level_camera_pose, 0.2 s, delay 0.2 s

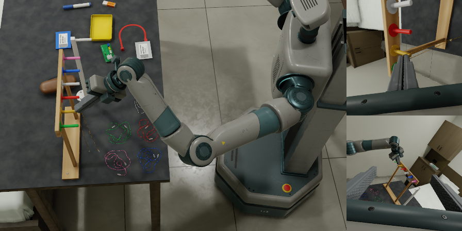R 167 1180 1289, -69 17 -71, -71 -38 59, 128. L -281 1430 851, -70 71 -10, 69 70 18, 1. Camera 2626, 2 87 50, 100 -2 0
R542795572431517429429462559128 L430858463430571490569570518001

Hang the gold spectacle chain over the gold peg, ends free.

R542795572432517429429462559128 L422860458430571490569570518004
